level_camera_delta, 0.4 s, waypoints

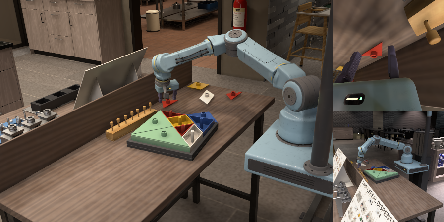R -54 663 1609, -10 97 22, -91 0 -41, 61. Base. Camera 1530, -2 41 91, 100 4 0

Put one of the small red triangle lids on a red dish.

R515523587511495505500 B500500500
